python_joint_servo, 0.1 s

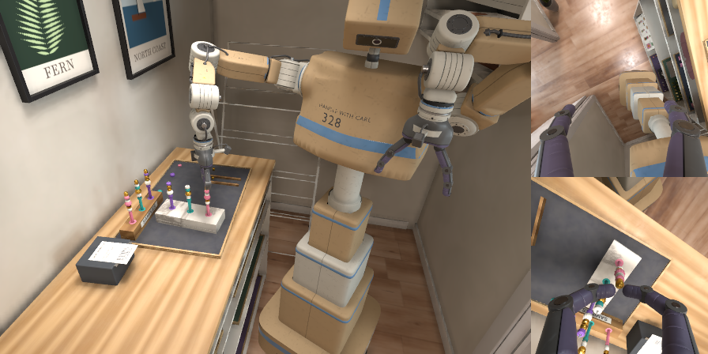R joints 109 47 -120 103 -72 9 91, 385 -355 178, 0 0 -100, 61 79 0, 8, tips 0 -13 130, 0 12 131. L joints 145 29 -113 107 -84 47 -109, 334 237 418, 0 0 -100, 0 -100 0, 126, tips 0 75 146, 0 -74 147. Torso joints 630. Base. Camera 1030 307 806, -70 -46 -54, -57 82 4
right.servo_j([1.904, 0.823, -2.086, 1.793, -1.261, 0.154, 1.596])
right.gripper.move(0.008)
right.move_thumb(0.000, -0.013, 0.130)
right.move_index(0.000, 0.012, 0.131)
left.servo_j([2.536, 0.497, -1.966, 1.864, -1.462, 0.818, -1.901])
left.gripper.move(0.126)
left.move_thumb(0.000, 0.075, 0.146)
left.move_index(0.000, -0.074, 0.147)
torso.move(0.630)
base.move(0.000, 0.000, 0.000)

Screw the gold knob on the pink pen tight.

right.servo_j([1.898, 0.824, -2.086, 1.793, -1.258, 0.150, 1.596])
right.gripper.move(0.000)
right.move_thumb(0.000, -0.011, 0.130)
right.move_index(0.000, 0.006, 0.131)
